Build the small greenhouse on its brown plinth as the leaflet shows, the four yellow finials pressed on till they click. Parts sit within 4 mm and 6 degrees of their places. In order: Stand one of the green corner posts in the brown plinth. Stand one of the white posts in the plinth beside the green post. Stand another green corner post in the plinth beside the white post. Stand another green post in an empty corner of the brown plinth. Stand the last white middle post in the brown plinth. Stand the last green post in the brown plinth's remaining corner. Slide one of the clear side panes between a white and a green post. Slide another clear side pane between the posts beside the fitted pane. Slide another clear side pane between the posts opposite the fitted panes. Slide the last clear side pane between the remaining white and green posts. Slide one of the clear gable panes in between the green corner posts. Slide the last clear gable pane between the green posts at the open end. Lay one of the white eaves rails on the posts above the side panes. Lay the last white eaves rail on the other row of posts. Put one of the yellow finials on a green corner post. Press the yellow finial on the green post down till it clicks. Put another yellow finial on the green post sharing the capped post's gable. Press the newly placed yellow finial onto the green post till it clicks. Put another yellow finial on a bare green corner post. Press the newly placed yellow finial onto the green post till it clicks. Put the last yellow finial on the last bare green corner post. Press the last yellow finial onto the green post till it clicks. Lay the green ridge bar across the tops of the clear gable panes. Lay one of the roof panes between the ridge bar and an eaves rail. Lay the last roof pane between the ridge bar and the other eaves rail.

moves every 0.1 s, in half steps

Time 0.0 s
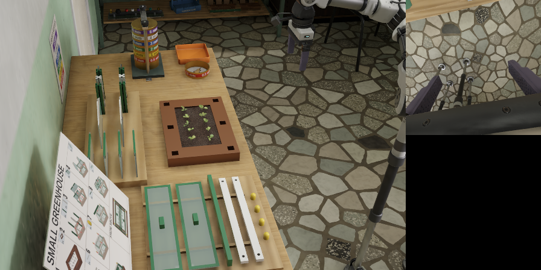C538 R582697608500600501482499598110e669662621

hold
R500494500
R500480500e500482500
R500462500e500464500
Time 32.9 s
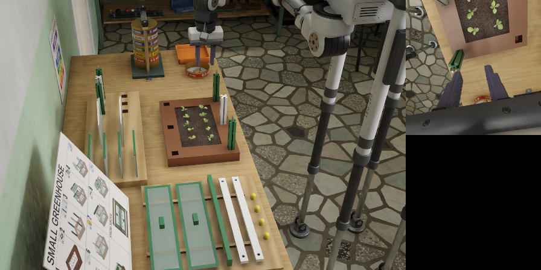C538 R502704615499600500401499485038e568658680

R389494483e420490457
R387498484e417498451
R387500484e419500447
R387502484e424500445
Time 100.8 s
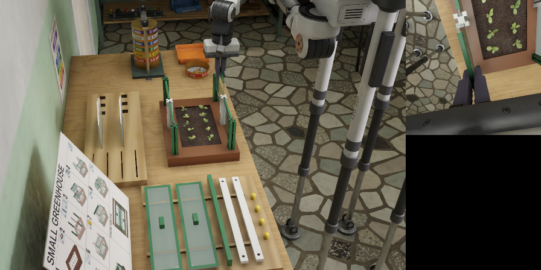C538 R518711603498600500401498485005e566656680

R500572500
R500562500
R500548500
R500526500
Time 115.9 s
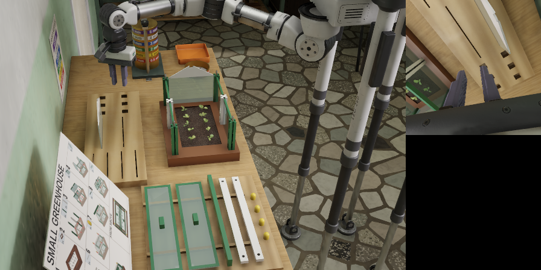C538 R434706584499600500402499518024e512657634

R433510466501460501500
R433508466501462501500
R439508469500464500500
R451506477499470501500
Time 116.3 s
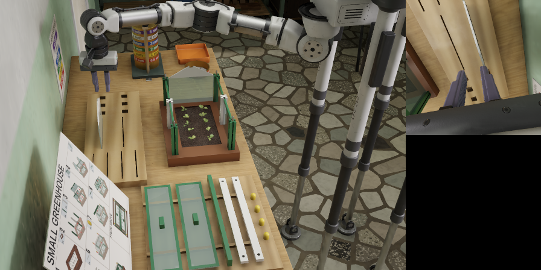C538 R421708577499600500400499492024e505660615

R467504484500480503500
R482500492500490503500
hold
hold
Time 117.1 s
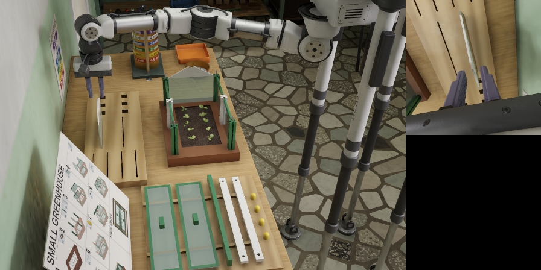C538 R418711572498600500401498485024e503662606

R504550478e496516496
R500550489e497520500
R500542497e497516503
R501526499500500500500e498514504
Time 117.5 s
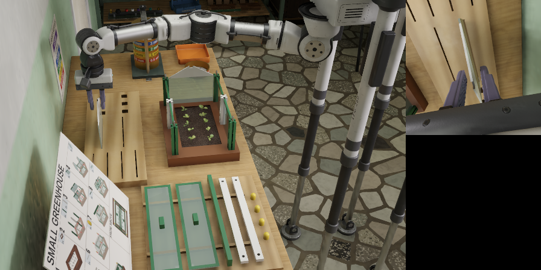C538 R419720569498600500401498485024e503665606

Re499504501
hold
R500498500500500500476
hold
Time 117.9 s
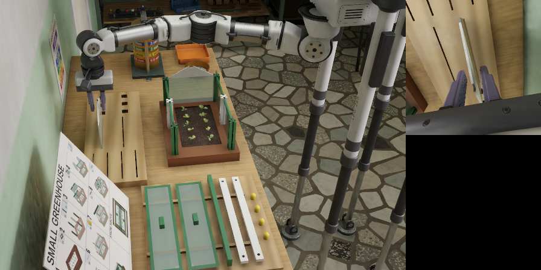C538 R419721570498600500401498485024e503666606

hold
hold
hold
hold
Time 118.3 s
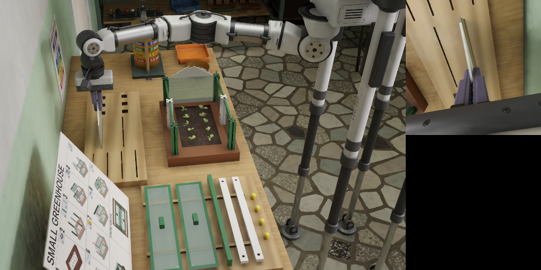C538 R419721570499600500401499485003e503666606

hold
hold
R499476499
R499450499
R500418500
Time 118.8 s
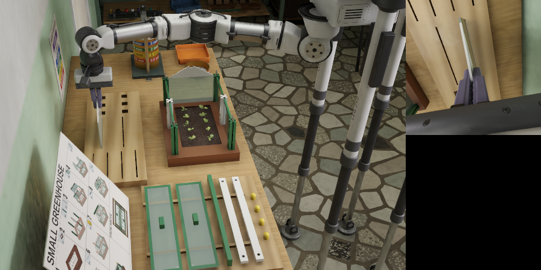C538 R419716569499600500401499485003e503664605

R504402502500504503500
R521402502500516500500
R541418500500530500500e512454543
R552442498500538500500e516460559
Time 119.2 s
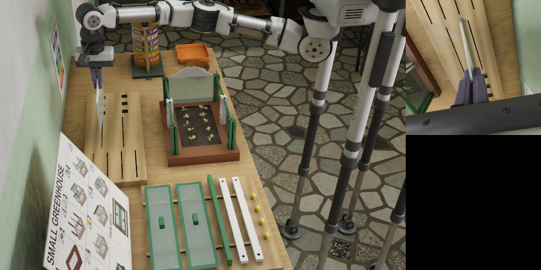C538 R423698569498600500400498495003e504655608

R555458498500540500500e520466560
R557470497499540499500
R557476497499540499500
R557478497499540499500
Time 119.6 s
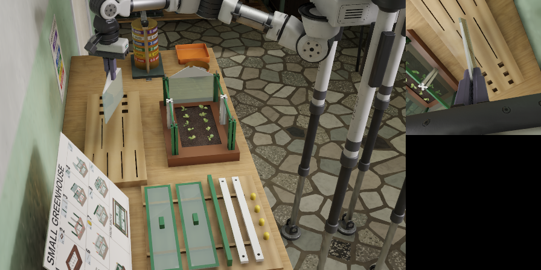C538 R434691569497600500403497523003e508649620

R557478497500540497500
R555478498500540497500
R555478498499540499500e521476535
R555480498499540499500
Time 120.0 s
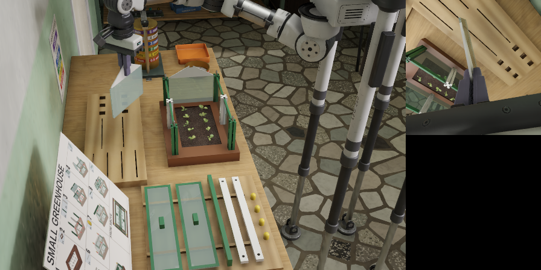C538 R445686568498600500413498549003e512646628

R555478498500540500500
R557478497500538500500
R557478497500538500500
R555480498499540499500
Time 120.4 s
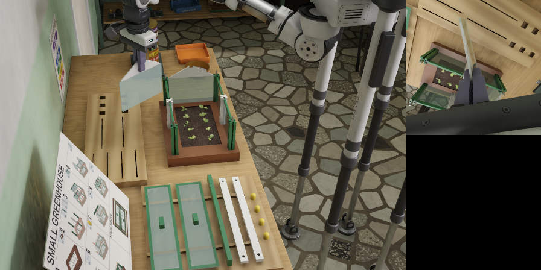C538 R457682568498600501429498571003e517642634

R555478498499540499500e523472522
R555478498499540499500e526466519
R555478498501540499500
R557480497501540499500
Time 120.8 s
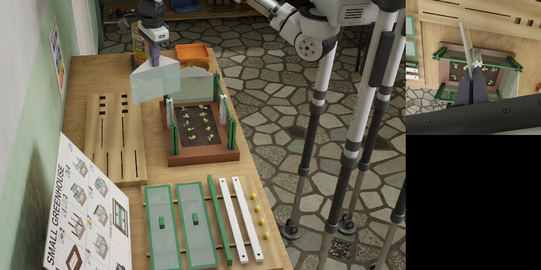C538 R468678568499600501452499588003e522636639

R555480495500540500500e518490519
R552484498499540499500e512504522
R548492499499538499500e512504519
R534514499499526499500e509504516
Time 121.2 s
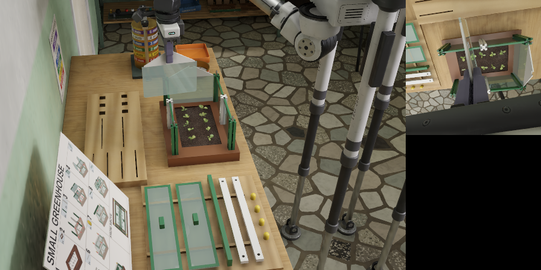C538 R479675567499600500478499597003e525635643

R517530498
R506526500
hold
R500500500
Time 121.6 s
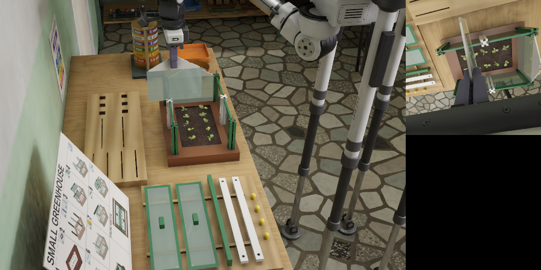C538 R481679567499600500482500598003e526636645

hold
hold
B498502500
R500500500 B494509500
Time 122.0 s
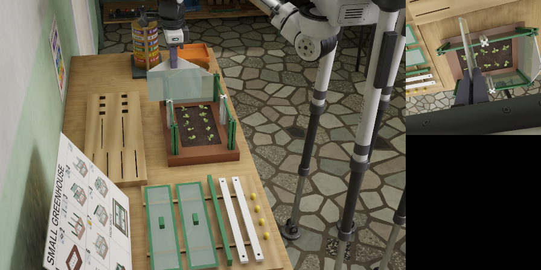C538 R481680567499600500482500598003e526636644

B487518500
B481527500
B476534500
B473538500
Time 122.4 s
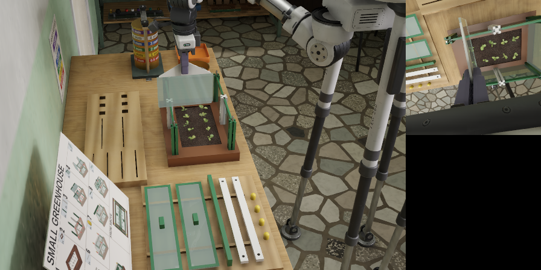C538 R491679557499600500482500598003e534636636

B473537500
B475534501
B480528500
B486519500
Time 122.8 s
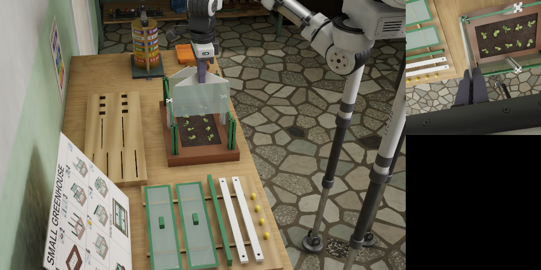C538 R502679546499600500482500598003e546636624

B494509500
hold
hold
hold
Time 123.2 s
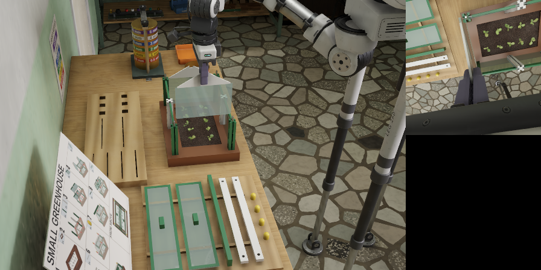C538 R503680544499600500482500598003e548636622

hold
hold
hold
R500512500500502500500
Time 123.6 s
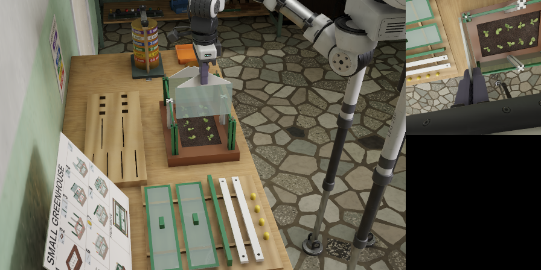C538 R503680544499600500482500598003e548636622

R500522500500506500500
R499526501
R499522501
R501514501
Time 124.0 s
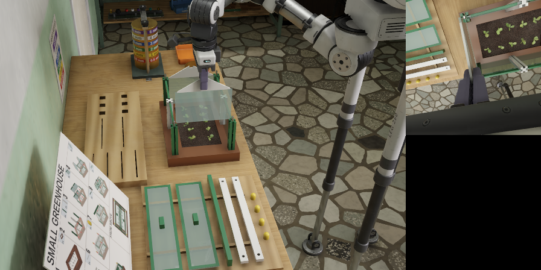C538 R503684544499600500485500599003e548638623

hold
R500500500
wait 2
R500502500
R500506500
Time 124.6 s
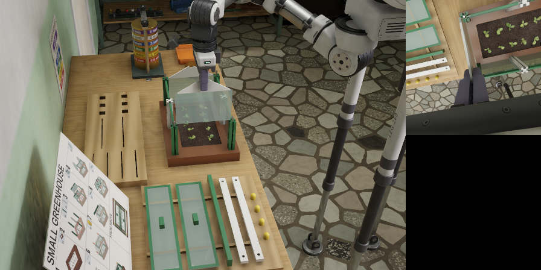C538 R503685544499600500485500599003e547639623

R500512500
R500512500
R500512500
R500510500
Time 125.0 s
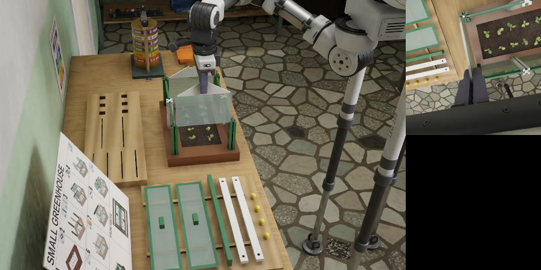C538 R503688544499600500485500599003e547640623

R500508500
hold
hold
hold
R500520500e500504503
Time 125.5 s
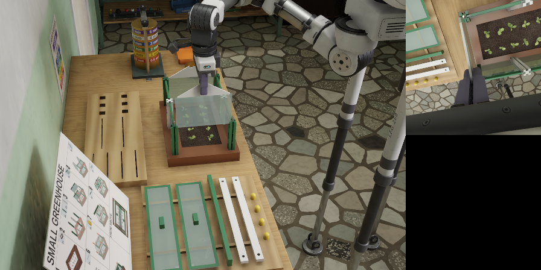C538 R503688544499600500485500599003e547641623

R500544500e497514506
R500566500e494526508
R500572500e493532507
R500576500e493534507
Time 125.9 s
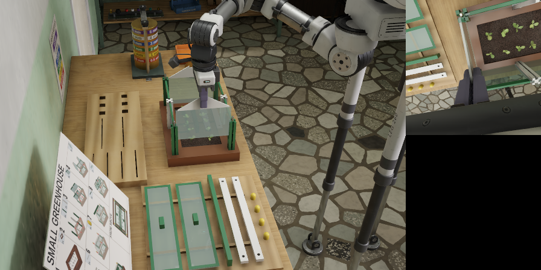C538 R503702544499600500485500599003e546645624

R500572500e493534507
R500562500e493528504
R500548500
R500526500
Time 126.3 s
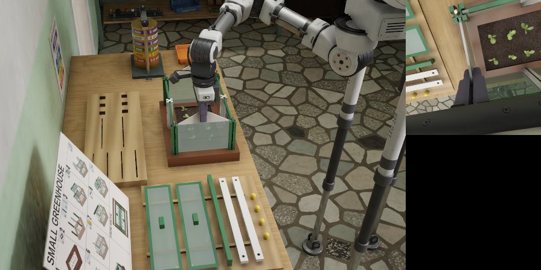C538 R503713544499600500485500599003e544651625

hold
hold
R500500500
hold
hold
hold
R500500500500500500517
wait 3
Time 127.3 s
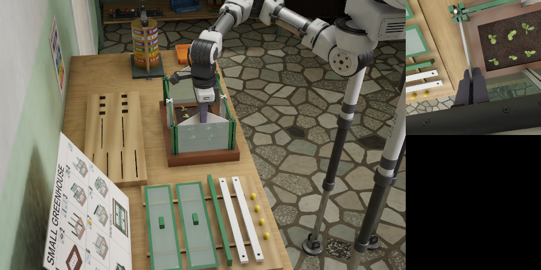C538 R503713544499600500485500599007e544651625

hold
hold
R500492500
R499470501
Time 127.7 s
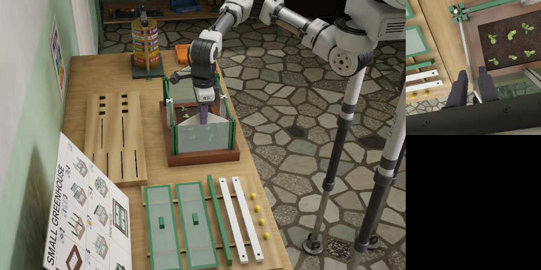C538 R503712544499600500485500599020e544651625

R500448500500498500500
R502432493500492500500
R508440482500482500509e499470484
R511472471500472500500
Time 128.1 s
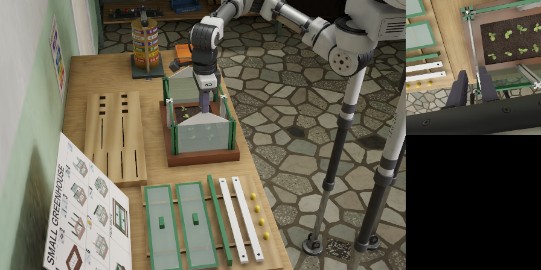C538 R504701542499600500477500597022e545646624

R514504462500464500500
R513522458500460500500
R513526458500460500500
R516526458500460500500
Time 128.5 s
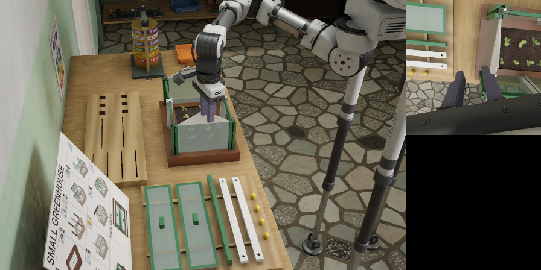C538 R507704534499600500451500587029e541649619

R516526458500460500500e480514475
R516524458500460500500e480512472
R514524460500460500500e481514474
R514526460500460500500e480518469
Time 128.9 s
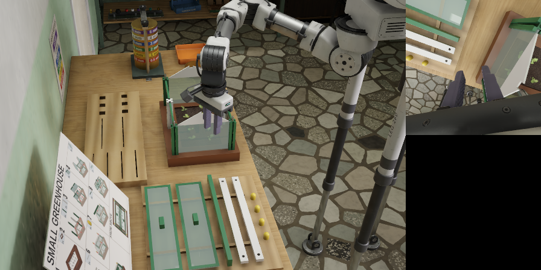C538 R510710526499600500429499570029e537652613

R514526460500460500500e481518471
R516524458500460500500e481518471
R514524460500460500500e483518472
R514524460500460500500e483514467
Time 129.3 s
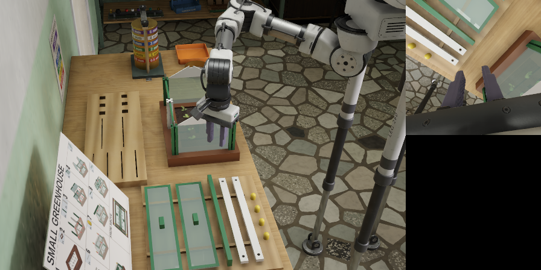C538 R513714518499600500414499551029e533655607

R514526460500460500500
R514524460499460501500
R516526458499460501500
R516526458500460500500
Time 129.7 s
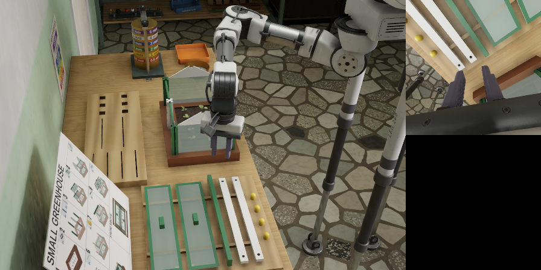C538 R516720509499600500402499521029e530659600

R514528460500460500500
R514530460500460500500e487514460
R514540460500462500500e489518464
R511556465500466500500e490526468
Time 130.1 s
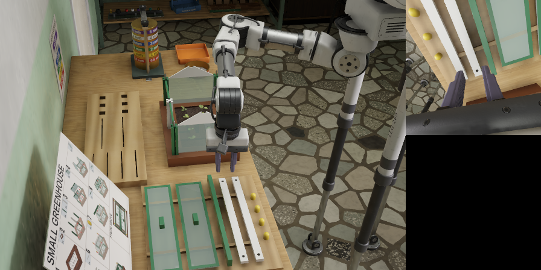C538 R519727501499600500400499494029e527663592

R508568473500474500500
R505564487500486500500
R503548494
R501524499
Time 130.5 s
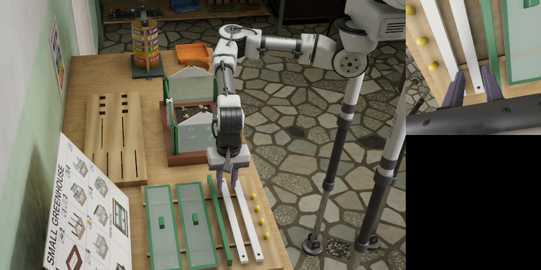C538 R520738498499600500401499485029e526670588

hold
hold
R504502480
R506504456
R510508428e491504432
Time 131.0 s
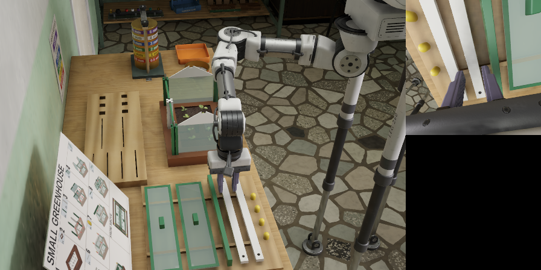C538 R521739494499600500401499485029e525671584

R512512413e492504415
R513520414e496510414
R511528430
R506538459
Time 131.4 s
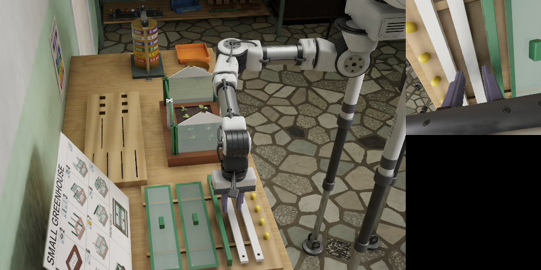C538 R523743478499600500401499485029e524673568

R501536483
R500526497
R500510500
hold
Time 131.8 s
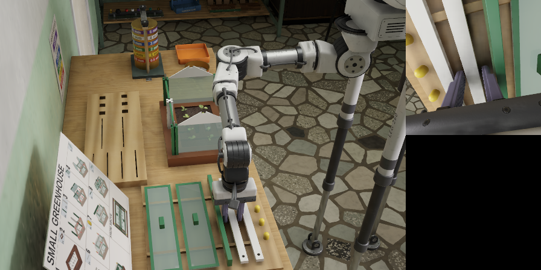C538 R523748476499600500401499485029e525676566

R499500501500500500471
hold
R500500500
hold
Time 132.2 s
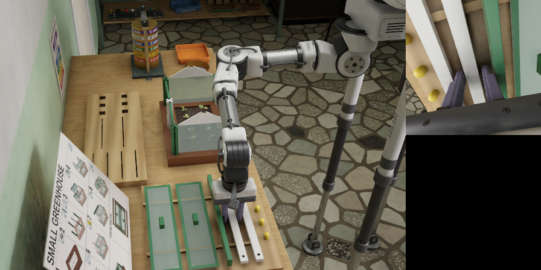C538 R523748476499600500401499485027e524676566

hold
hold
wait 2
R500474500
R500446500e498468504
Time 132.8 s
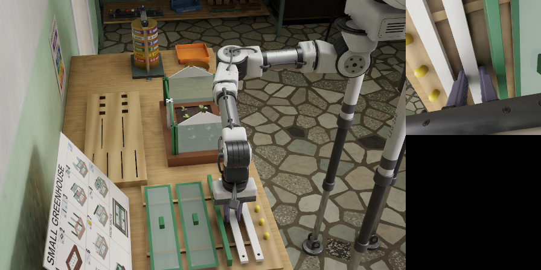C538 R523747476499600500401499485019e524676566

R500414500e500450506
R500394500e501442504
R500382500e503442503
R499380501e505440506
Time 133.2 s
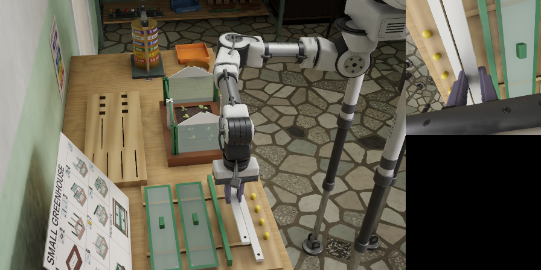C538 R523727476499600500401499485019e525665567

R495382510e507442510
R489386524e508446520
R477406551501498501500e507456546
R463434578501494501500e507470570
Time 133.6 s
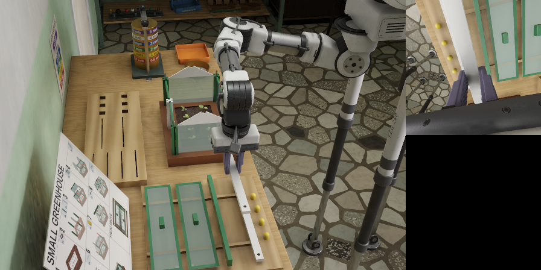C538 R521705481499600500401498484019e526654571

R454466597e508486588
R450488606e510500594
R450500608e514506595
R449504610e519510594
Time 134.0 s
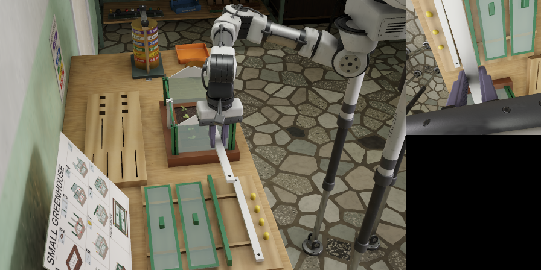C538 R511700502498600500402498482019e528653590

R447504608e522512589
R447504608e526510585
R450504608e529508579
R450502608e532510576
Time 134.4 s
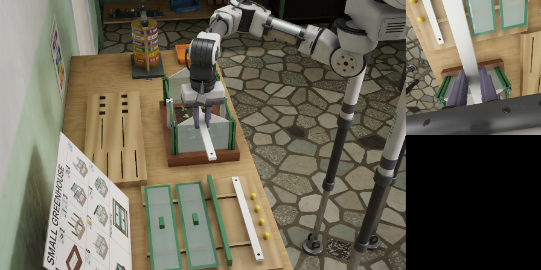C538 R501701524498600500402498482019e533655608

R450502608e531510566
R447504608e533510562
R447504608e533508557
R447504608e533510554
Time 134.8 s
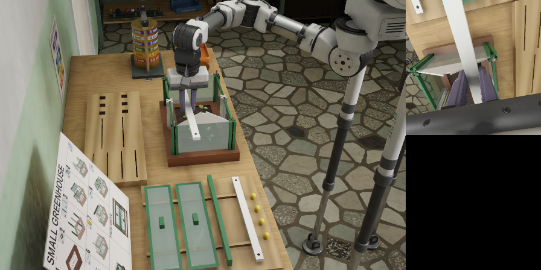C538 R490702545498600500402498482019e540658621

R449502610e531506545
R450504608500500500500e528508539
R452508604e526510534
R454514594e517512525
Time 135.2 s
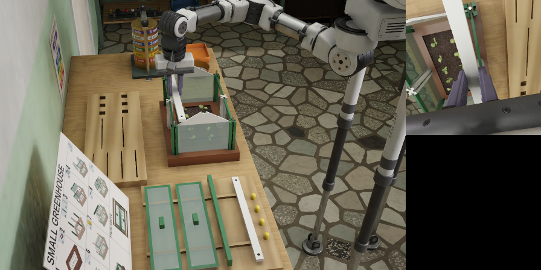C538 R481703565499600500402499482019e545660629

R469528564e515514519
R486538529
R497530506
hold
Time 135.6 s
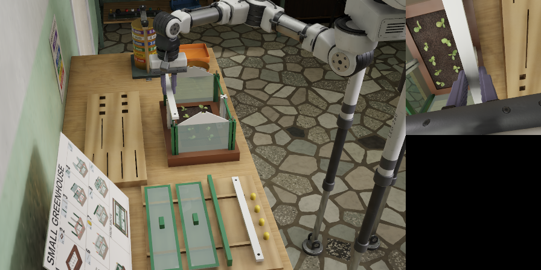C538 R476709576498600500402499482019e547663631

hold
hold
R501502499
R501508499500502500500
R501512499500504500500
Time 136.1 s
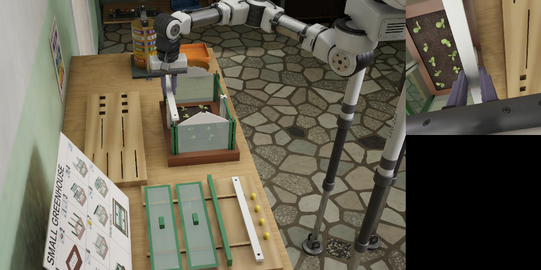C538 R476710576498600500402498483019e547663632

R500512500
R500512500500502500500
R500512500500502500500
R501512499500504500500
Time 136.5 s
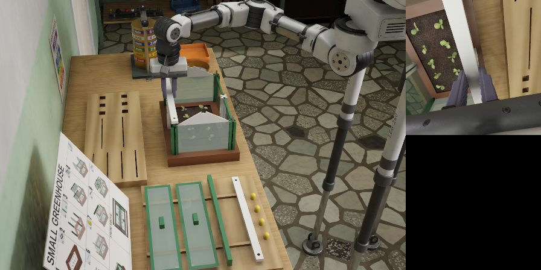C538 R476712576498600500401499484019e547665632

R501510499
R500510500
R500512500
R500512500
